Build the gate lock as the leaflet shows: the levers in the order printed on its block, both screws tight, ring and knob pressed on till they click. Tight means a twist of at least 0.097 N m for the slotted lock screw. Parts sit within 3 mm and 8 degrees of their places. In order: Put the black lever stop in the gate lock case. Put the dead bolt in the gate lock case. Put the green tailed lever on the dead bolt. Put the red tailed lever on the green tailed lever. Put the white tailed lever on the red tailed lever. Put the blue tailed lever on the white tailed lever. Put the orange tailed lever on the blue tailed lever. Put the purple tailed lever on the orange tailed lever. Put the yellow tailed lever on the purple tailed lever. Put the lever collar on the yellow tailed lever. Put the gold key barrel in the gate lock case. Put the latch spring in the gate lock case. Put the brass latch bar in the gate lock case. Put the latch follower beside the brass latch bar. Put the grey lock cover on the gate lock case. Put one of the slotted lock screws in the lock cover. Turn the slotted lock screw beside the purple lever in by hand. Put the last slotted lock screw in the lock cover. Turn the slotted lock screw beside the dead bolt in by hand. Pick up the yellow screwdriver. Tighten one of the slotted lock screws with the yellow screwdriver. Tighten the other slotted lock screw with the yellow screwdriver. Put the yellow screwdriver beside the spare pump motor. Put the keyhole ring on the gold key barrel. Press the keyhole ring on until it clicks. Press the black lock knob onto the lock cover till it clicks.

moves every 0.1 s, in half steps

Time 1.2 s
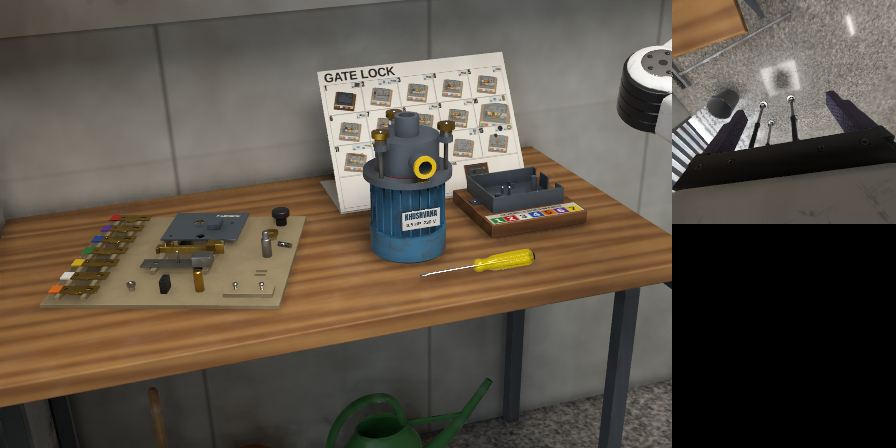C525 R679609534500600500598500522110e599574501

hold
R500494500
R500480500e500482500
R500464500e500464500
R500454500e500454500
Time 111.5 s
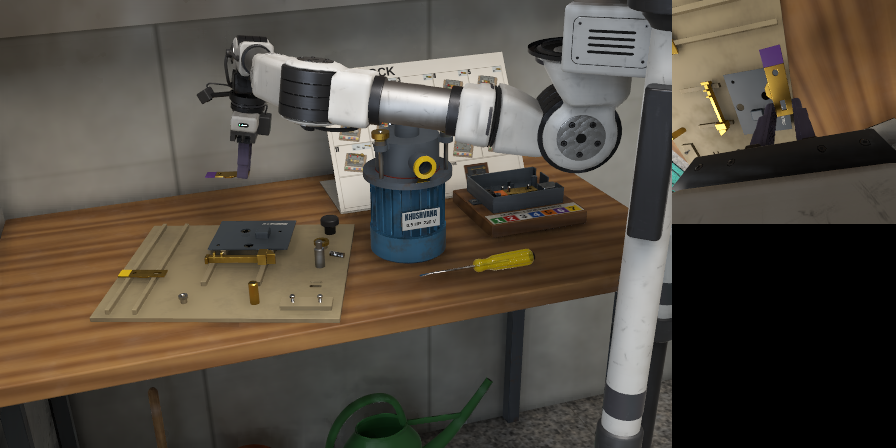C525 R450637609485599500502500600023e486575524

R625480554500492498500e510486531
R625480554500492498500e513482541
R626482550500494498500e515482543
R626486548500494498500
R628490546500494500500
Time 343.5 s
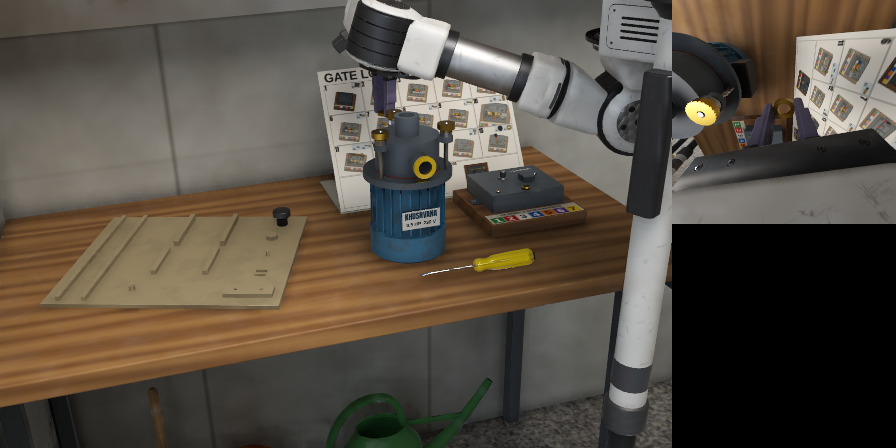C525 R520615621500600500454500589028e512558531

R633512499500498498500
R632522489500498498500
R629532480500498498500
R626542474500498498500e499518524
R621552468500496498500e493538529
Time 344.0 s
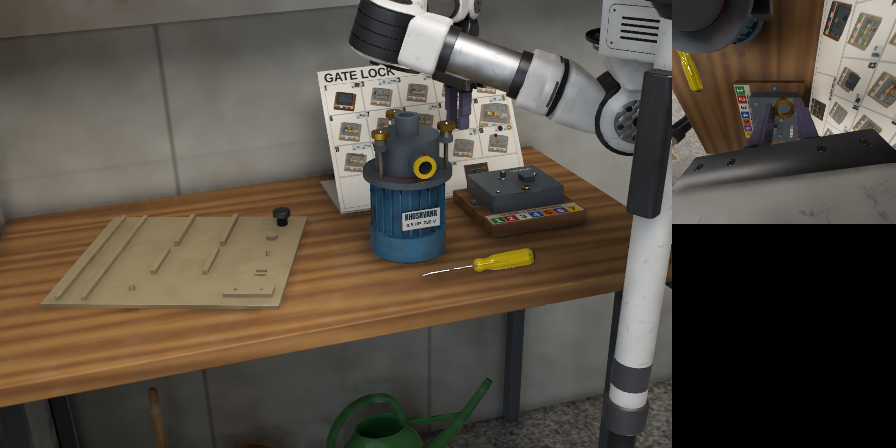C525 R554623617500600500452500588028e513557537

R615560465e498534536
R611566463500498500500e505522544
R605568466500498500500
R585566470500498498500
R562560479
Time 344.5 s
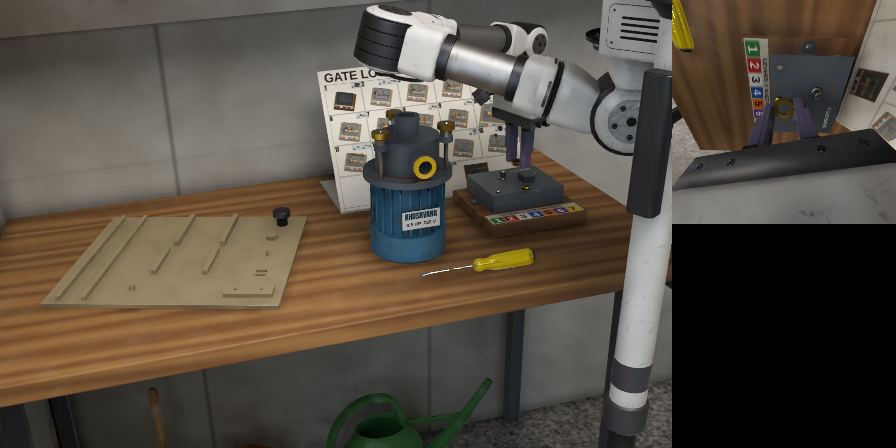C525 R581641609500600500450500587028e515564549

R535552488
R512544497
R500526500
R500510500
hold
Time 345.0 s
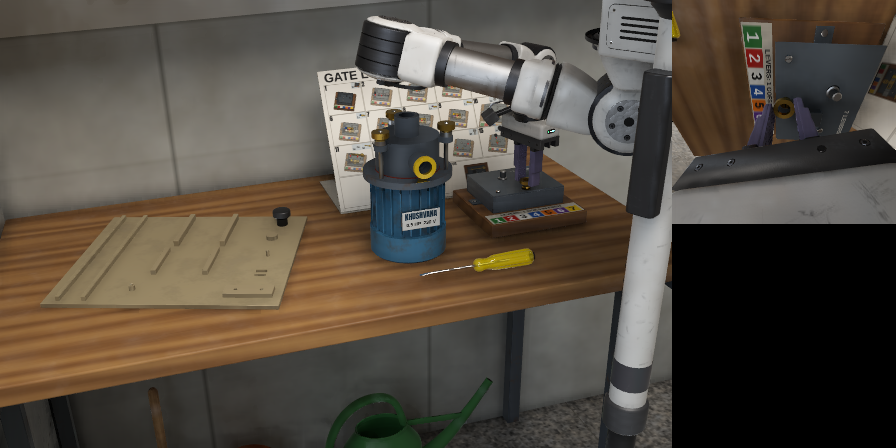C525 R584648608500600500450500587028e515568553

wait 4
R498500500
R498504502
R498508504
R498510502
R500510502
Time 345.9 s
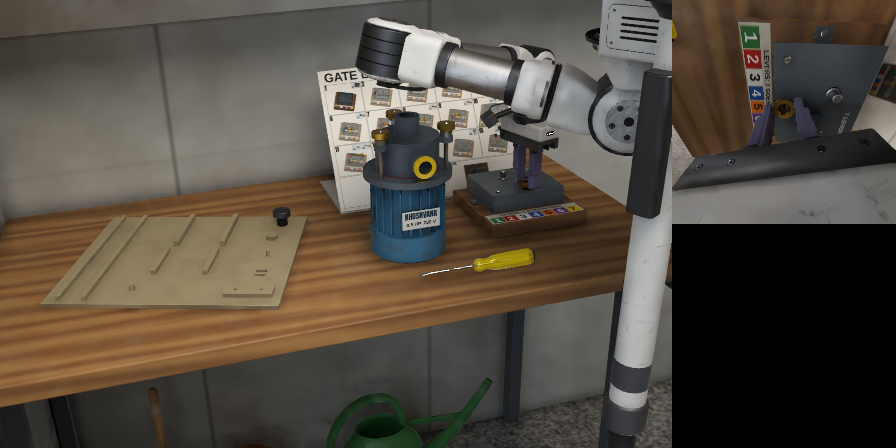C525 R583650608500600500450500587028e515569554

R500510500
R500508500
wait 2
R500500500500500500510
R500500500500500500506
hold
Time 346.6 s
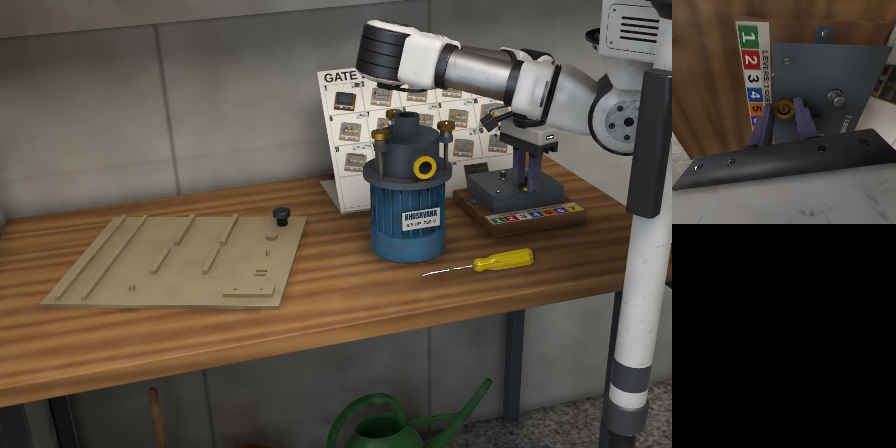C525 R583651608500600500450500587028e515570554

hold
hold
hold
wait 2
R500492500
R500484500500500500482
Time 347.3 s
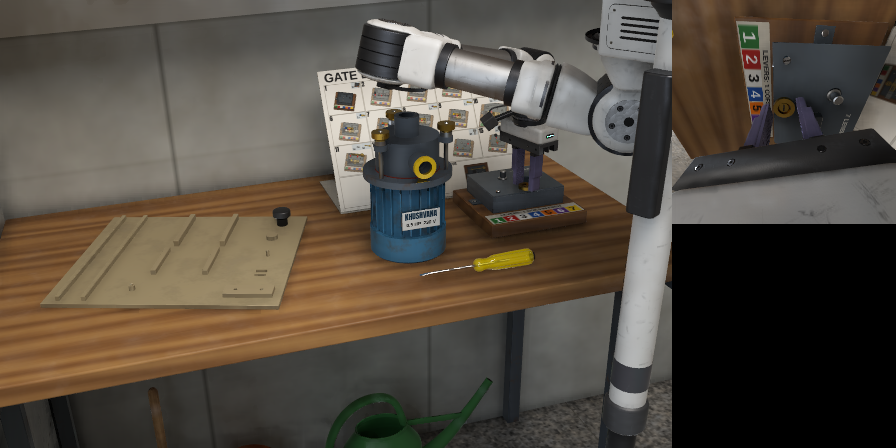C525 R583650608500600500450500587034e515569554

R500486500
hold
R500500500
hold
hold
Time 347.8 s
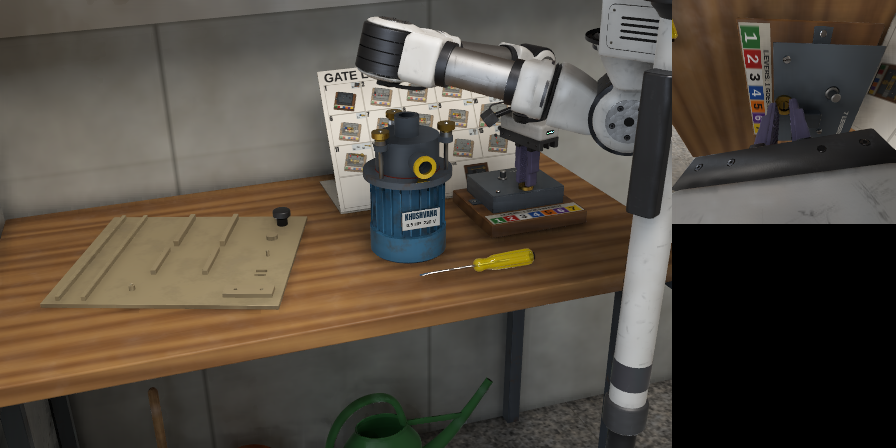C525 R583649608500600500450500587016e515568553

R500502500
R500508500
R500514500
R500518500
R500522500
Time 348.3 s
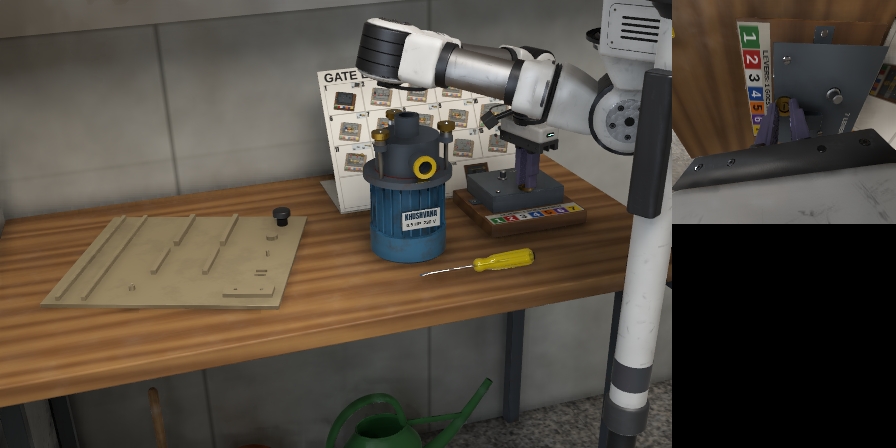C525 R583650608500600501450499587016e515569554

R500522500
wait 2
R500498500
R500474500
R498442502
R489426505500500500530
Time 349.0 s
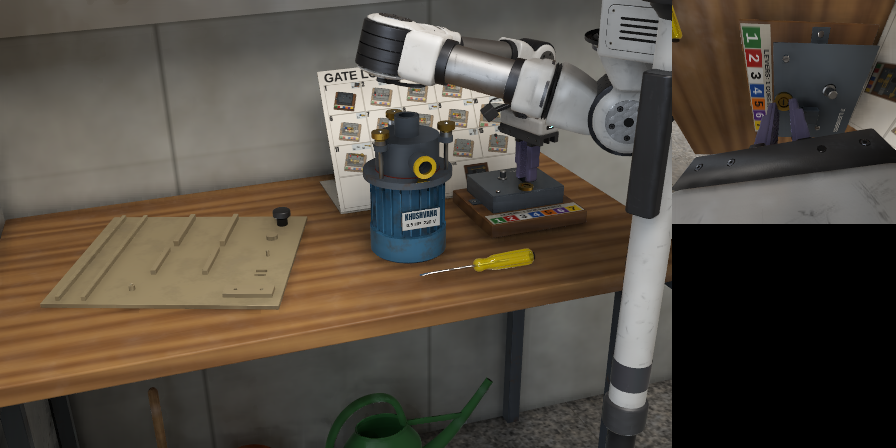C525 R583644609500600500451500587016e516566552

R451442528
R411466552500502500500
R389478567
R387480571500502500500
R385482567
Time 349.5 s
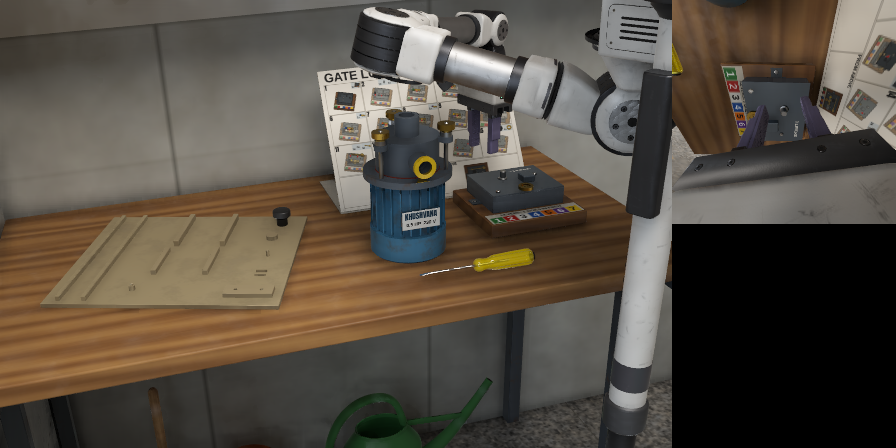C525 R561634622500600500451500587046e514564546

R384482563500504502500
R379482556
R376484546500504502500
R370488527
R368492509502502502500
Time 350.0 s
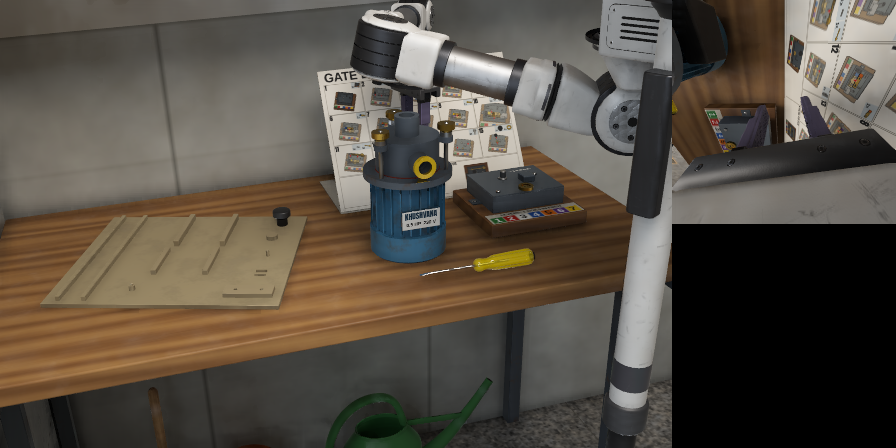C525 R529630634500600499454501589046e513567546

R368498489502504502500
R370506472
R375516458500502502500
R379524447500502502500
R385530442500504500500
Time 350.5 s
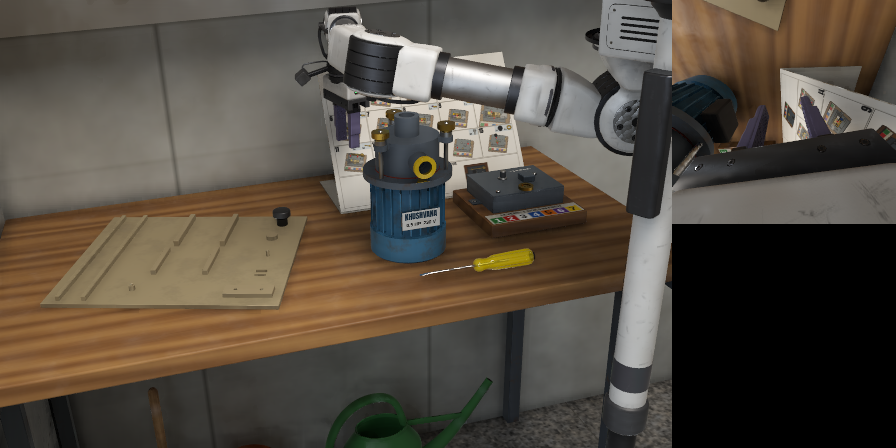C525 R495632626500600500456500590046e510571537

R387534440
R389534440500502502500
R393538446500502502500
R419552461
R449566476
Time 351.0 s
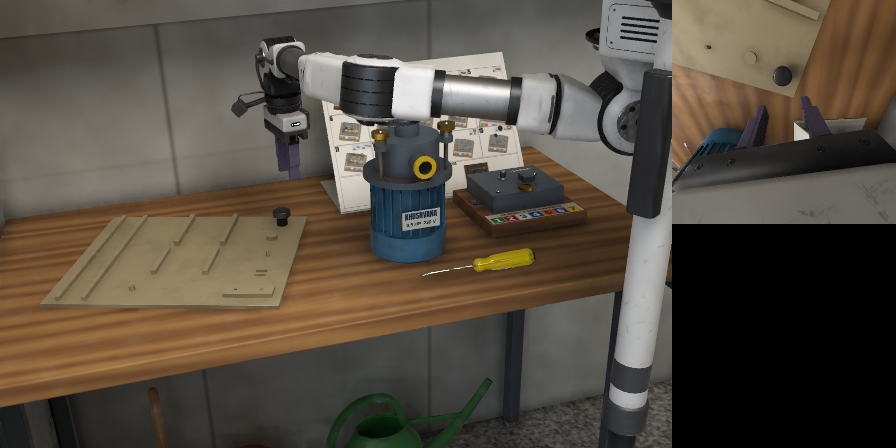C525 R467643611501600500458500591046e508578531

R477564489
R494550497
R500528500
hold
hold
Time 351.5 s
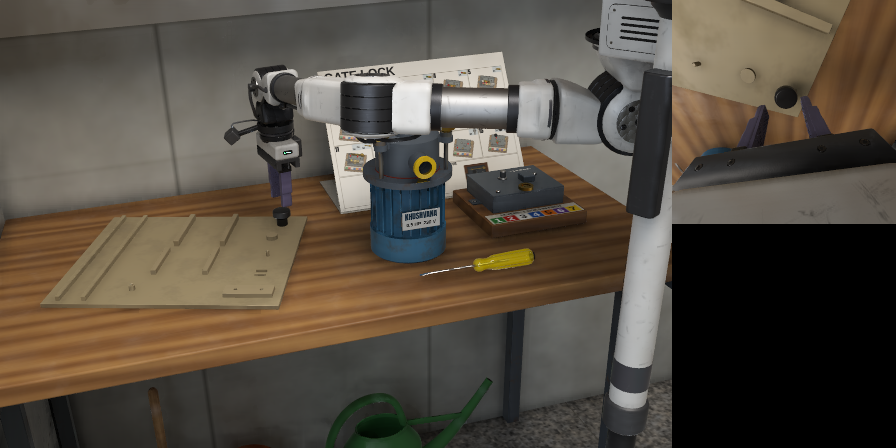C525 R464654610500600500458500591046e507584532

hold
hold
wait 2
R498516502
R494532505500502500500
R496534504
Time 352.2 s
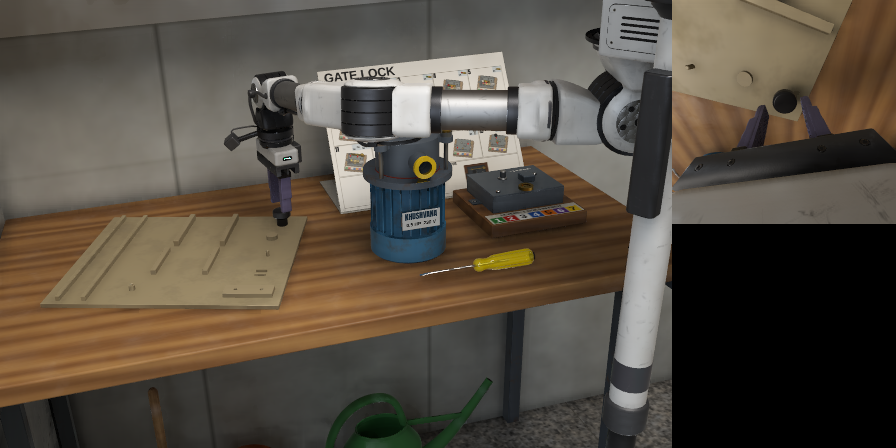C525 R463658610500600500459500591046e508586533

R498526502
R500522500
R500520500
hold
hold
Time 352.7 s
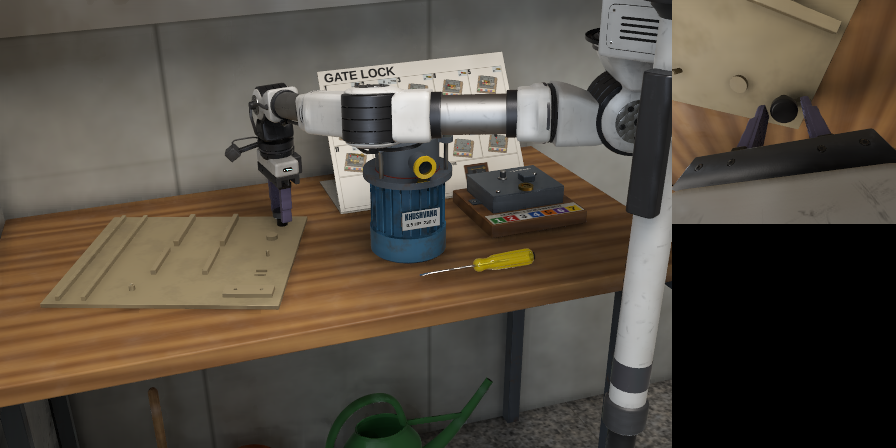C525 R463662610500600500459500591046e508589533

R500500500500500500460
R500500500500500500460
R500500500500500500460
R500500500
hold
R500500500500500500465
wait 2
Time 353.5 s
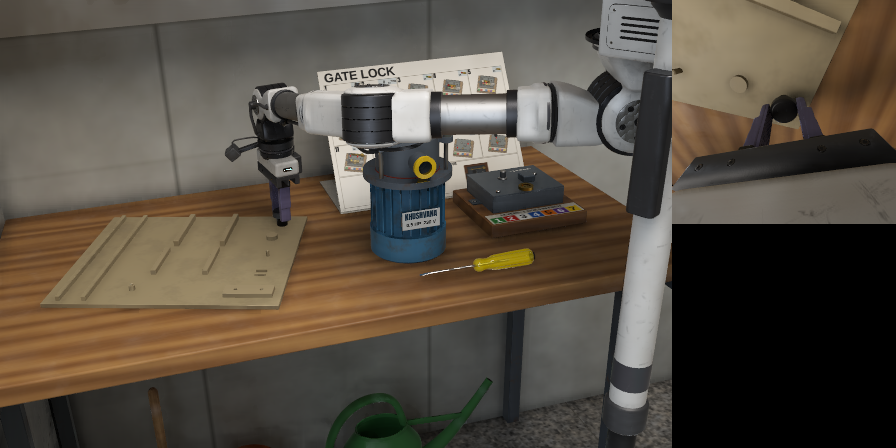C525 R463662610500600500459500591034e508589533

R500482500
R500460500
R500430500
R504410502
R521400510
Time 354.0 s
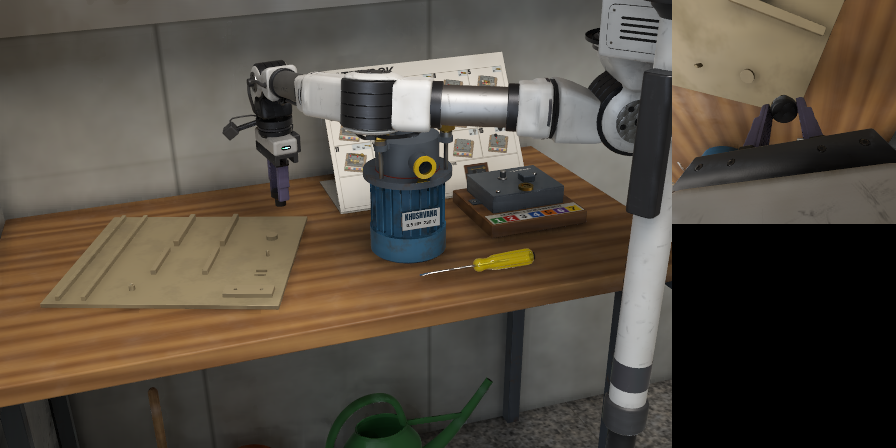C525 R464649610500600500459500591034e508582532

R543404521500498500500
R577432538
R605460553500498498500
R616474562500496498500
R620478561
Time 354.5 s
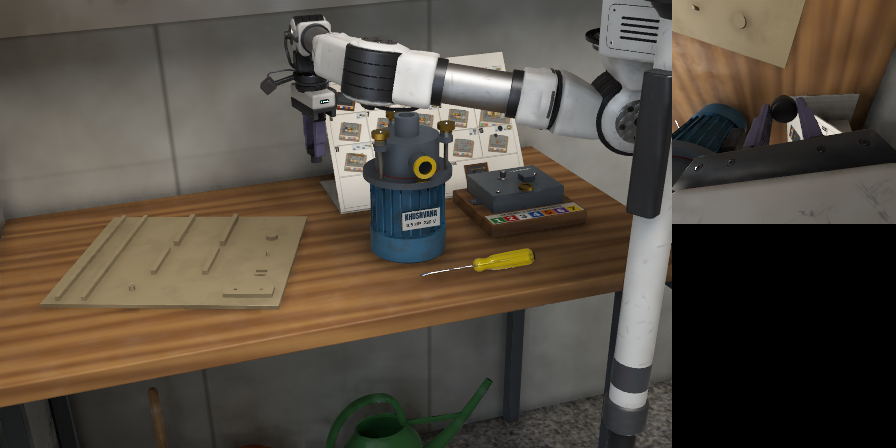C525 R485632622500600500457500590034e509571535

R621482557500498500500
R623486553500496500500
R626492544500496498500
R630498532500498498500
R633506515500498498500
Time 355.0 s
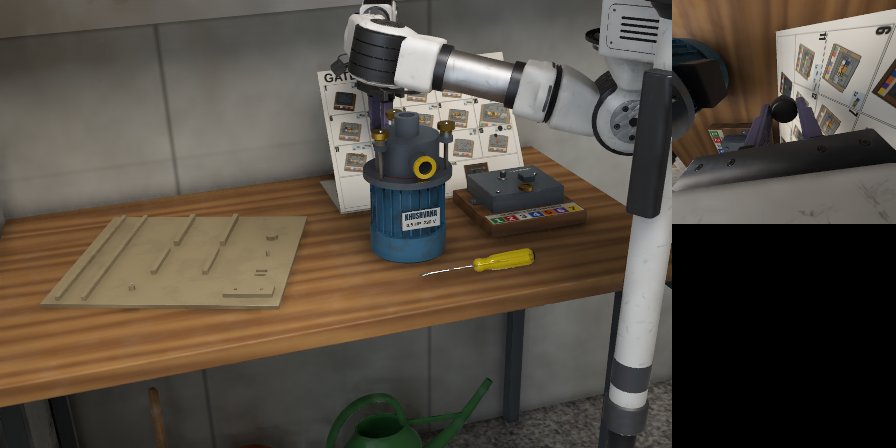C525 R518629634500600500455500589034e512567545

R633512501500496498500
R631516485
R630518473500498500500
R627520464500498500500
R624522460500498498500
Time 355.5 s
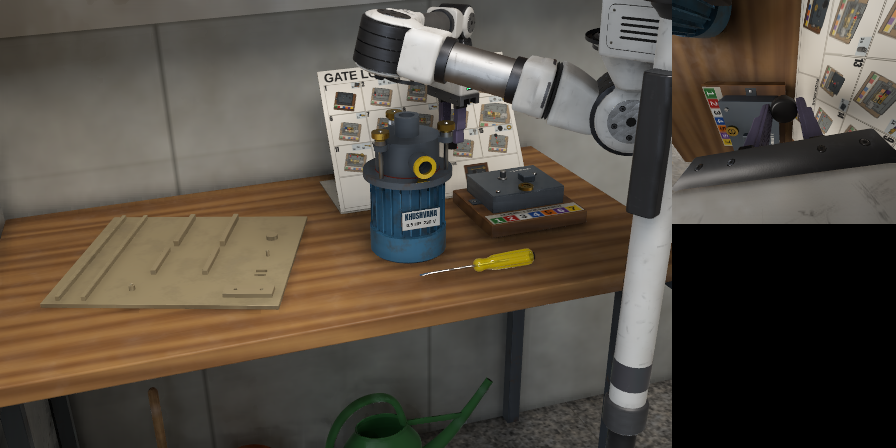C525 R553633630499600500452500588034e515565550

R614520461500496498500
R599518467
R564526479
R531532490
R510522497
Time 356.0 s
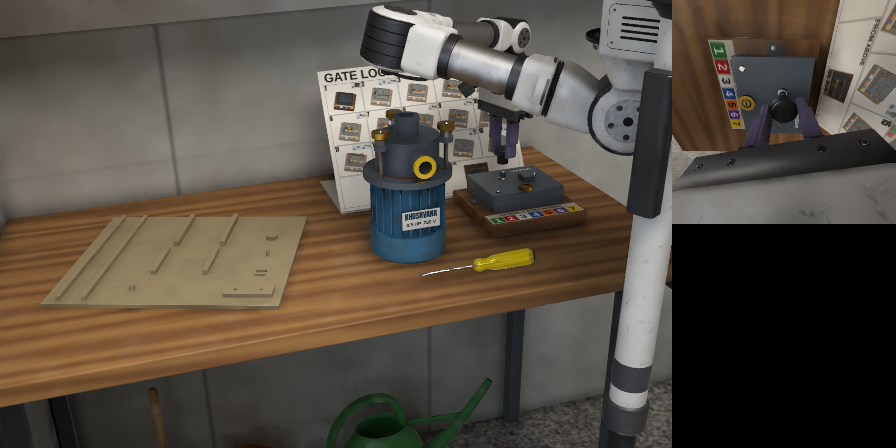C525 R575640623499600500451500587034e517566556

R502508500
hold
hold
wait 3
R498502500
R498506500
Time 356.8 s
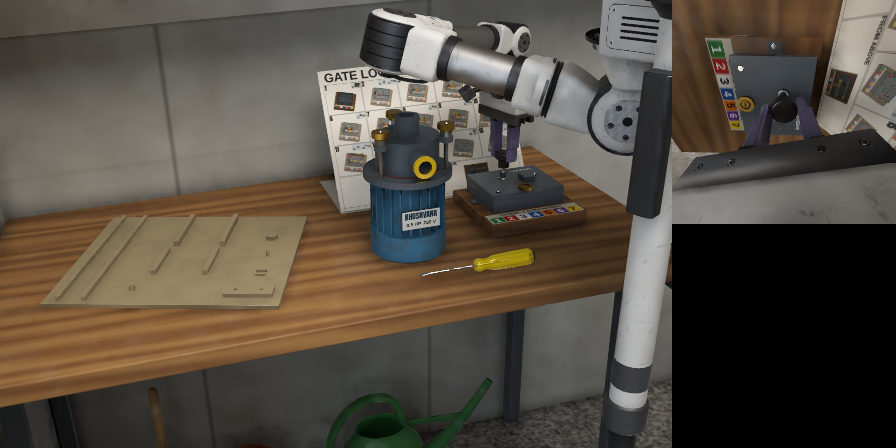C525 R575641623500600500451500587034e517566556

R498510500
R498510500
R500510500
R500510500
R500512500
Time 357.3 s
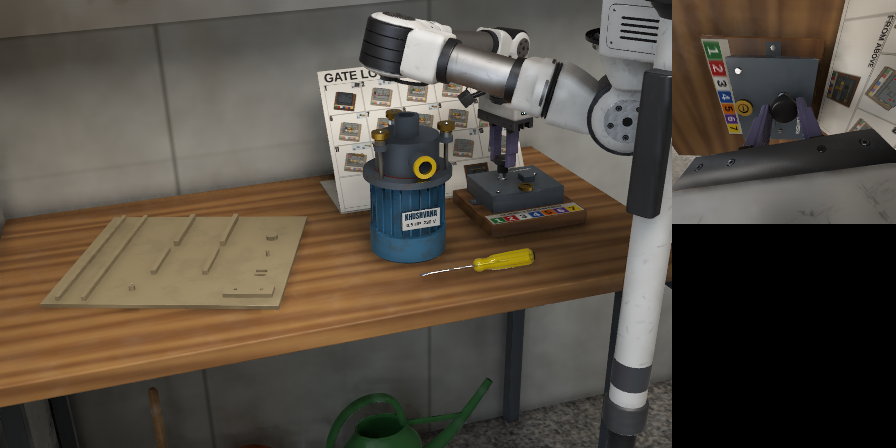C525 R575644623500600500451500587034e517567557

R500512500
R500510500
R500510500
R500508500
R500504500
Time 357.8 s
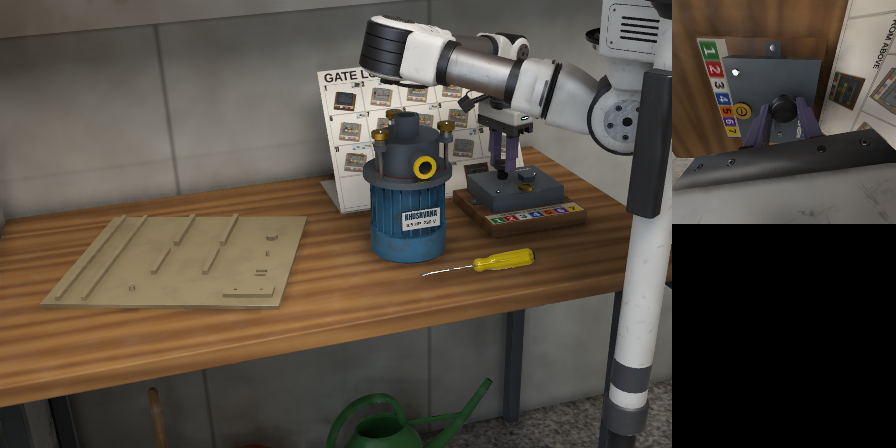C525 R575646623500600500451500587034e517569557

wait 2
R500508500
R500512500
R500516500
R498518502
R498520502
hold
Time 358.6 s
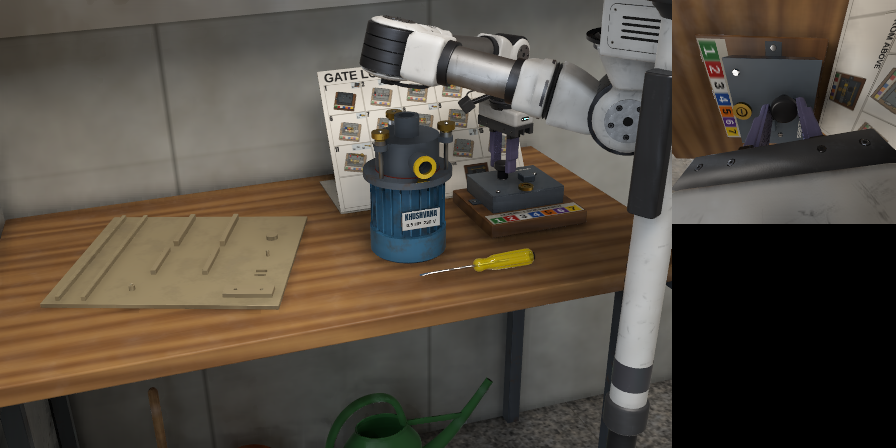C525 R575647623500600500451500587034e517569557

hold
R498510502500500500510
R498504500500500500509
R498502500
hold
hold
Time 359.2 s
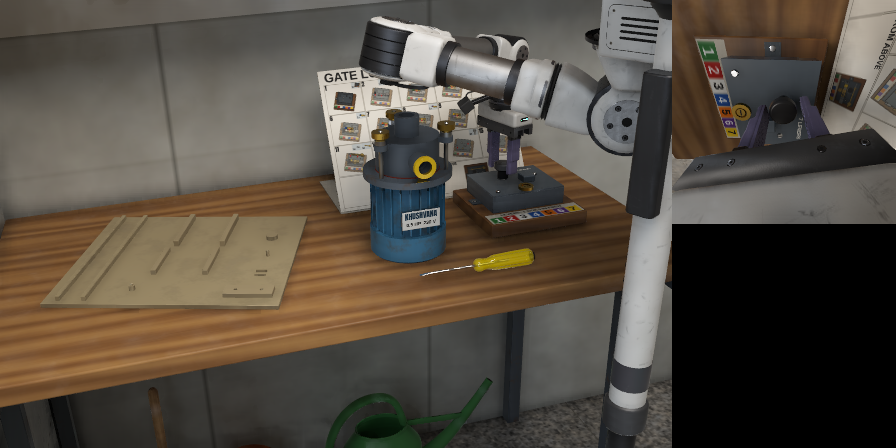C525 R575647623500600500451500587044e517569557

hold
hold
hold
hold
R500482500
R502462498500500500537
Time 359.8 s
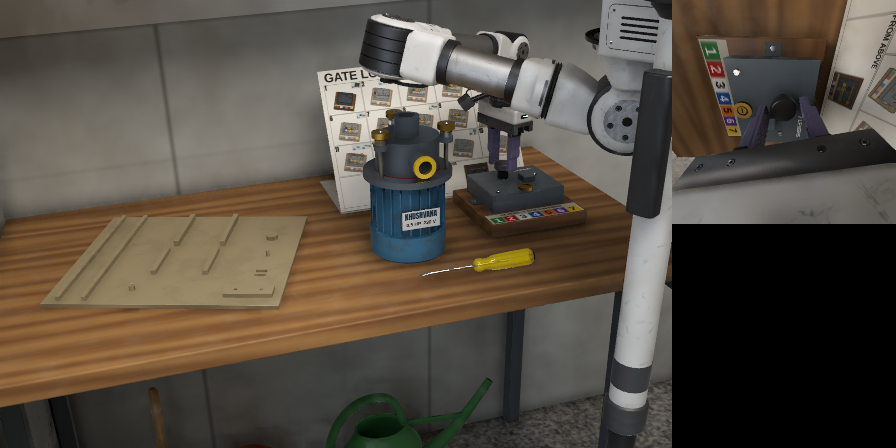C525 R575644623500600500451500587043e517568557

R504444481
R508436463
R510440449e492472461
R512454444
R511468453
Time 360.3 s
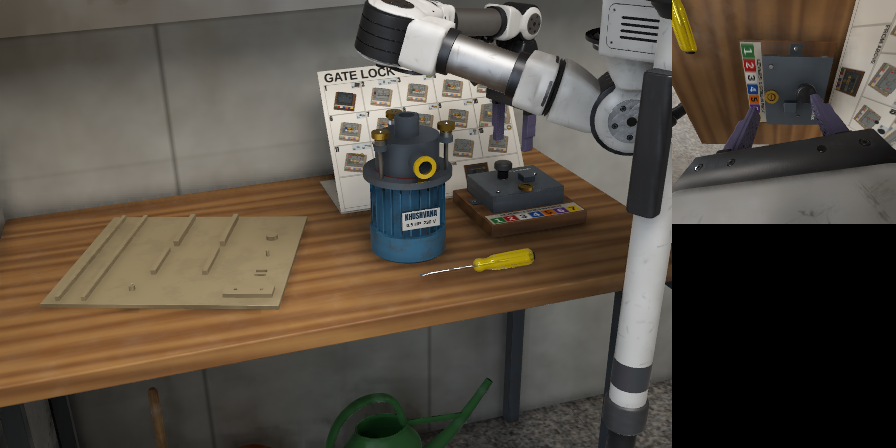C525 R577630612500600500451499587078e515561548

R508478465
R504488481
hold
hold
hold
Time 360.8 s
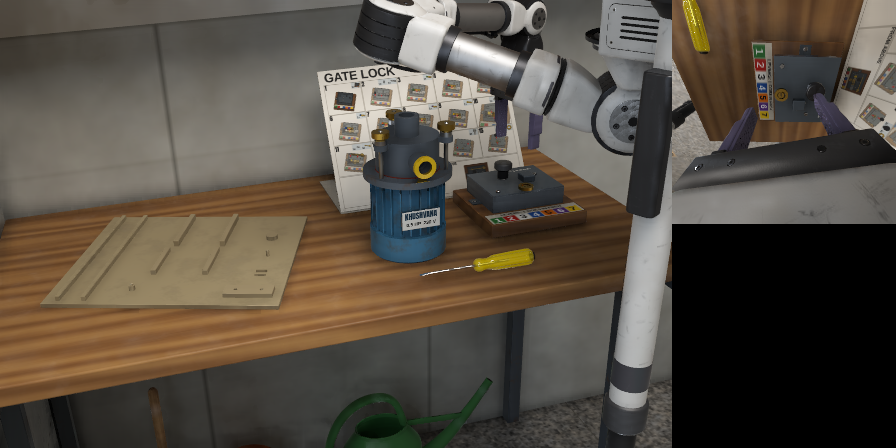C525 R578628608500600500451500587080e515559545

hold
hold
hold
hold
hold
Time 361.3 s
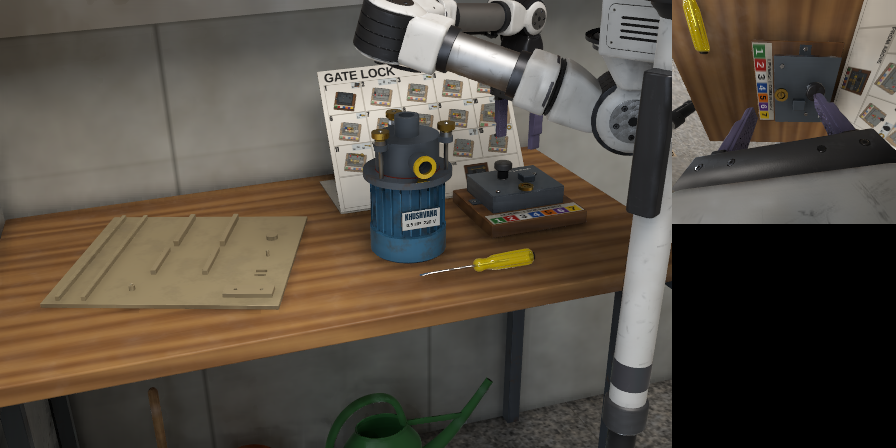C525 R578628608500600500451500587080e515559545

hold
hold
hold
hold
hold
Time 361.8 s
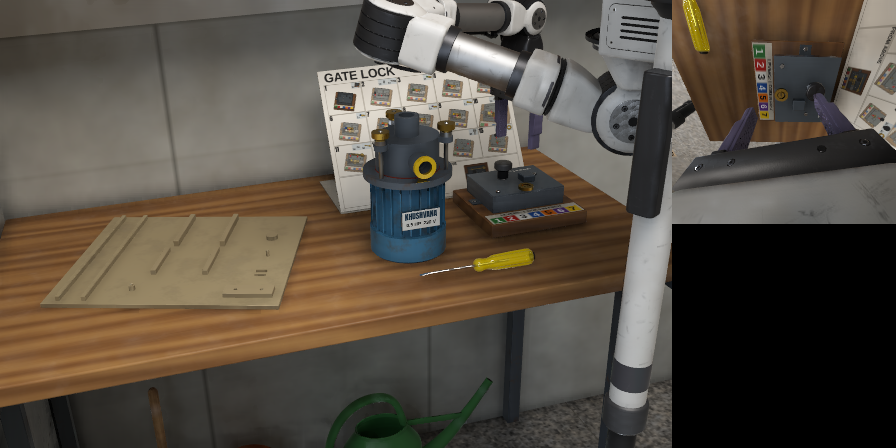C525 R578628608500600500451500587080e515559545

done
